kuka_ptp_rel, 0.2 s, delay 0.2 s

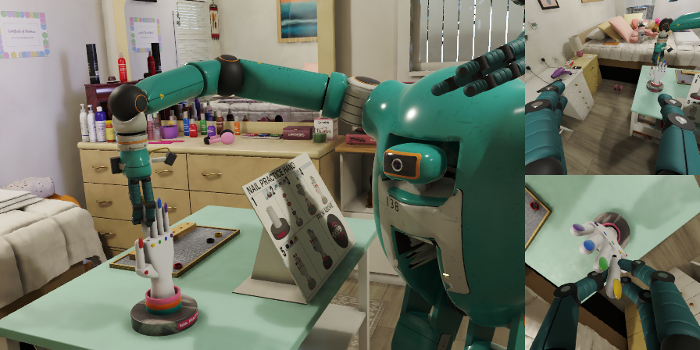R joints 104 66 -95 70 -72 84 124, 559 -348 241, -2 -3 -100, 19 98 -4, 0, tips 0 -9 144, 12 15 146, -12 -2 143. L joints 24 81 42 139 -79 68 -74, 355 230 509, 73 -57 -37, -65 -74 -15, 126, tips 0 75 145, 12 -74 147, -12 -74 147. Torso joints 476. Base. Camera 969 648 564, -57 -79 -23, -80 59 -5

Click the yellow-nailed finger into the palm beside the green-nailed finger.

R: PTP_REL {A1 -0.42, A2 -0.11, A3 -0.09, A4 0.13, A5 -0.24, A6 -0.46, A7 -0.15}
